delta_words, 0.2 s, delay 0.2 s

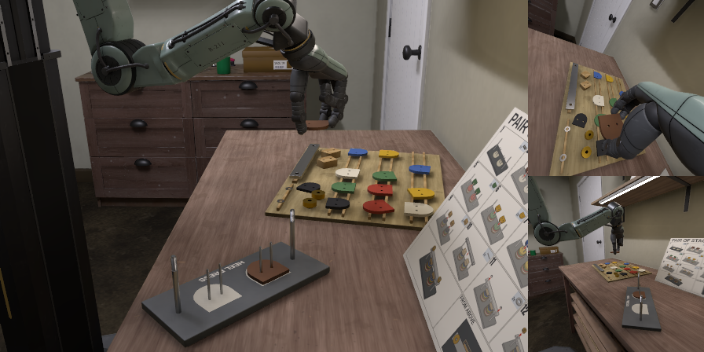R 98 265 1013, 0 100 0, 75 -1 66, 55, tips 20 18 149, 31 92 150, 8 93 149, -14 51 68. Base. Camera 452, -1 35 94, 100 2 0

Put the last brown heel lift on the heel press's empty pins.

R left 25 down 9 near 46 cw 17 close 14t500510499i499496500m500494499r500500501 B500500500
